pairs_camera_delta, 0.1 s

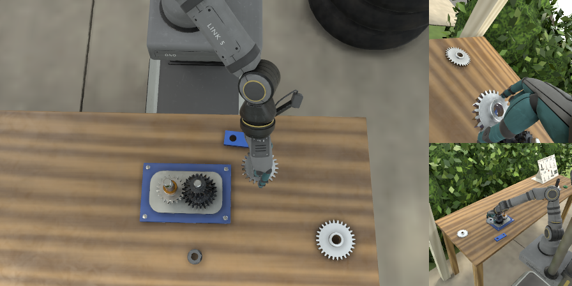R 95 48 923, 0 29 96, 3 96 -29, 46, tips 13 0 105, 13 78 107, 5 38 53. Base. Camera 1035, 0 -28 -96

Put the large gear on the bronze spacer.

position x=-60 y=+2 z=-28 rotation rx=+0.0 ry=+0.2 rz=+0.9 grip=-15 thumb thumb_x=+0 thumb_y=+14 thumb_z=+1 index index_x=+1 index_y=-13 index_z=+2 middle middle_x=+0 middle_y=+0 middle_z=+0 | base forward=+0 left=+0 turn_left=+0.0
